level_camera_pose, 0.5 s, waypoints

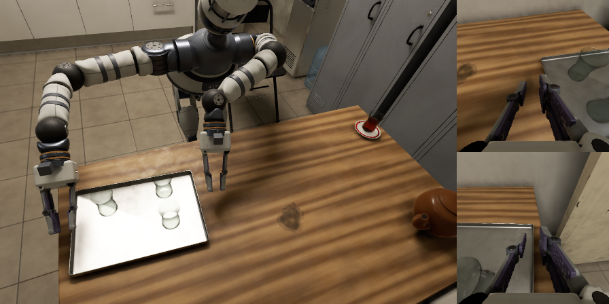R -334 634 288, 25 51 -82, -95 -1 -30, 24. L 27 631 424, 9 67 -73, -99 -1 -13, 24. Camera 715, 7 75 65, 100 -10 0
R417658322525551418405499470024 L507658356509567427401499487024

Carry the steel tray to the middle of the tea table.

R416672323525552419404499470024 L507658356510569429401501487024
